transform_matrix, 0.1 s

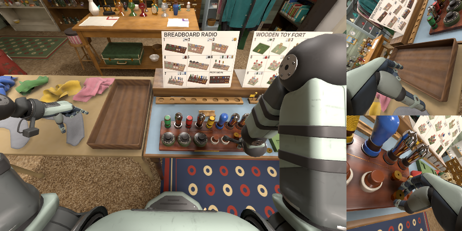R 391 -308 812, 0 0 -100, 78 -63 0, 17, tips 12 25 104, 20 55 105, 5 53 105, -8 34 50. L 402 387 975, 0 0 -100, -86 50 0, 61, tips 12 11 103, 13 -89 104, 5 -36 62, -9 -34 55. Base. Camera 126 9 1396, 59 1 -80, 2 -100 1
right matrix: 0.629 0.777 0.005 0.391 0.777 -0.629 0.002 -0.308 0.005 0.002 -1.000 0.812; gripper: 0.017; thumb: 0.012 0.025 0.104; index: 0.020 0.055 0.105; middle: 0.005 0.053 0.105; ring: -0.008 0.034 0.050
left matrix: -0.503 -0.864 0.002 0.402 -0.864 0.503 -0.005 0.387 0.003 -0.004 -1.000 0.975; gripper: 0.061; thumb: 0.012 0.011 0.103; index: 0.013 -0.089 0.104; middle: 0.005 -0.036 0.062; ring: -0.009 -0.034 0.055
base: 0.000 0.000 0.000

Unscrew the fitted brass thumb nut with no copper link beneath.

right matrix: 0.399 0.917 0.003 0.392 0.917 -0.399 0.002 -0.308 0.003 0.002 -1.000 0.811; gripper: 0.002; thumb: 0.014 0.037 0.101; index: 0.019 0.047 0.103; middle: 0.005 0.048 0.104; ring: -0.008 0.035 0.048
left matrix: -0.503 -0.864 0.002 0.402 -0.864 0.503 -0.005 0.387 0.004 -0.004 -1.000 0.975; index: 0.013 -0.090 0.104
